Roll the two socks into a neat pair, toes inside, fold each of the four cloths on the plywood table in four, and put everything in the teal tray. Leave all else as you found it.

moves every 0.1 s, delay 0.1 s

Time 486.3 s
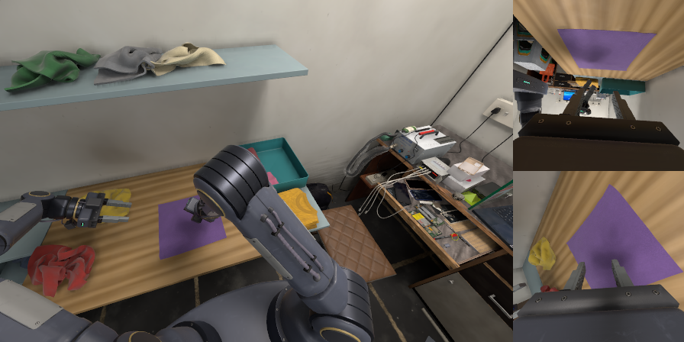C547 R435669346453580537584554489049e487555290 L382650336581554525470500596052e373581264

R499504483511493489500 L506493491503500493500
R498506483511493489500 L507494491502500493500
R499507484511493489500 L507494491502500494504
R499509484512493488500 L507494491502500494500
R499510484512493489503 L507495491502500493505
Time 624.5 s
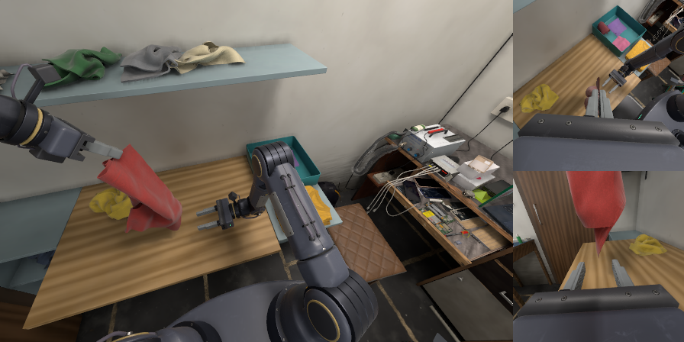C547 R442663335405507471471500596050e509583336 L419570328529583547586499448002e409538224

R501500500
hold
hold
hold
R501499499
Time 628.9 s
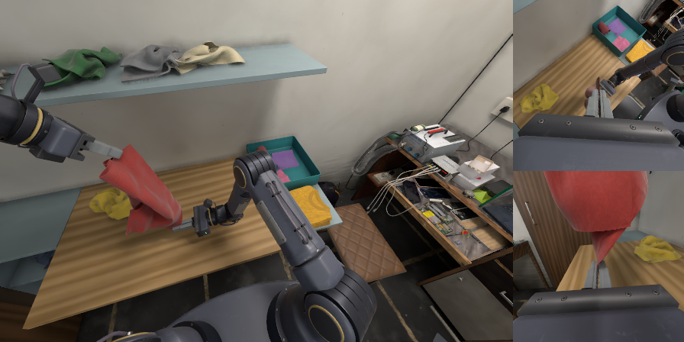C547 R420665329405507471471500596002e498587331 L419570328529583548586499448002e409538224

hold
hold
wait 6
R508497502501500498500 L497498497500501501500
R515495504502500495500 L491497495500502501500
R520492505503500492500 L487497494501503500500
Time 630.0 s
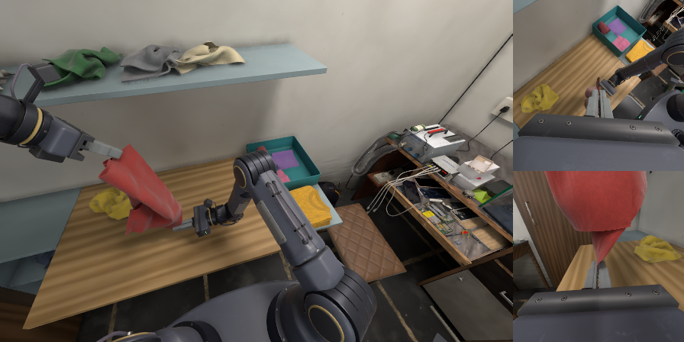C547 R421665329405508471471500596002e498586331 L419569328529583547585500448002e409538224

R521491505503500491500 L486498494501504499500
R524489505503500490500e508471489 L485498493500504500500
R525488506503499489500e508469486 L484499493500504500500
R526485506503499488500e510467484 L483501493500505500500
R527484507504500487500e511467482 L482502493500505500500
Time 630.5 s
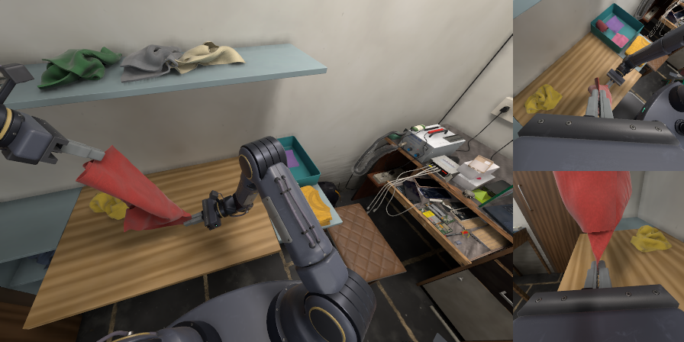C547 R433659333408528472471500596002e504568325 L409569325533583546581500442002e406539224

R528481507504500487500e512465478 L481503493500505500500
R528480507504500487500 L481505492501505500500
R529477507504500486500 L481507493501506500500
R528475507504500485500 L482508493500506500500
R527473507504500485500 L483509493500506500500
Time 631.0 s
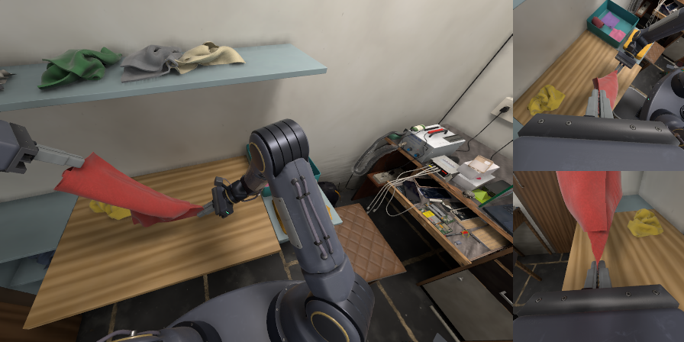C547 R448649337418552475471500596002e512550312 L399572322538582543575500434002e398544224

R527472507504500485500 L484511493500506500500
R526470506505500485500e509477466 L485512494500506500500
R524469505505499485500e506481467 L487513495501505500500
R522468505504499485500 L487515495501505500500
R521468505504500485500 L489515495500506500500
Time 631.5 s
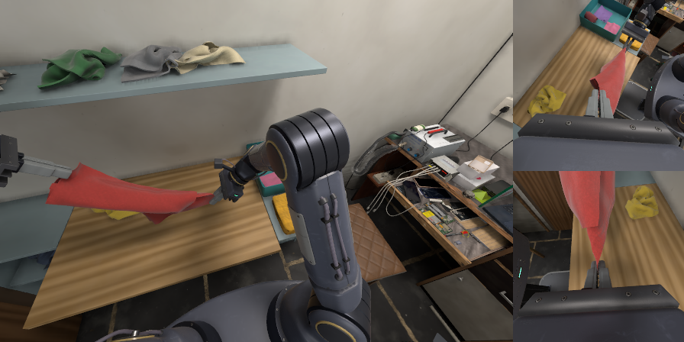C547 R460635341434572480471500596002e517540297 L391578319543582539568499427002e391549225

R519468504504500486500 L491516496500506500500
R518467504504500486500 L492516497500505501500
R516468502504500487500 L494516497501505501500
R514468502504500487500 L496517497501505500500
R512469502503500488500e494498484 L497517498500505500500
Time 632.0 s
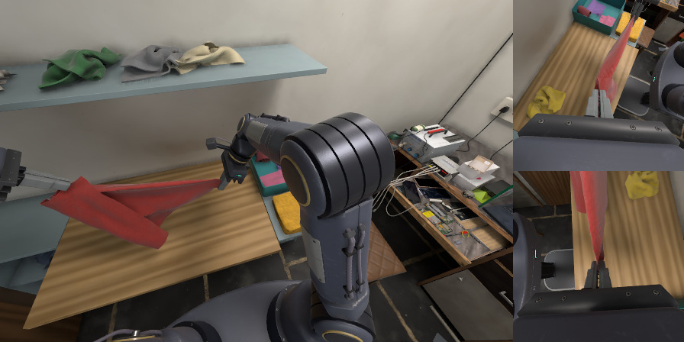C547 R470617343456589487471500596002e520534282 L385588318547581535559500420002e384556225

R510472502503500489500 L498515498500504500500
R509474501503500489500 L500514499500504500500
R508475500503500490500 L501513499500504500500
R506477500502500491500 L501512499500504500500
R504481500502500493500 L501510499500503500500
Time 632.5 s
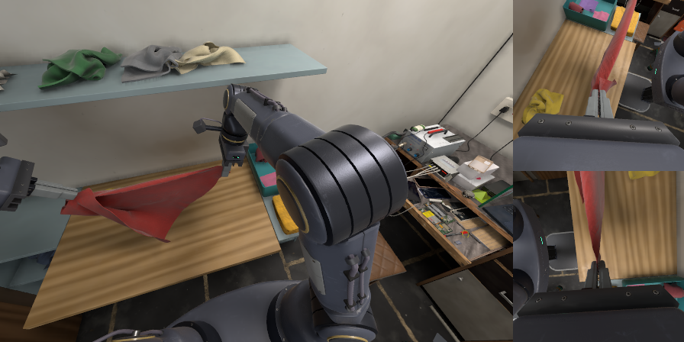C547 R474602345475597493471500596002e517533277 L384596317550581531553500415002e380561226

R503489500501500496500 L502505499
L502501499
R502499499
hold
hold
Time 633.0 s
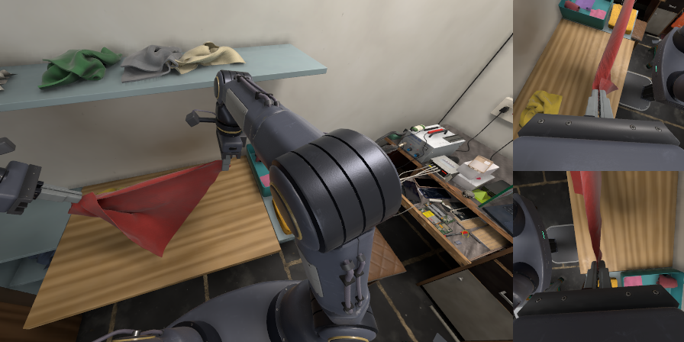C547 R475599345480598494471500596002e516534276 L384599317551581530551499414002e379562226

hold
hold
hold
hold
hold
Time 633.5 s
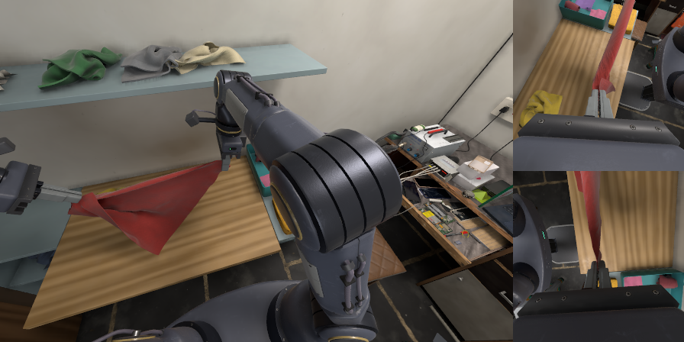C547 R475599345480598494471500596002e516534276 L384599317551581530551499414002e379562226

hold
hold
hold
hold
hold
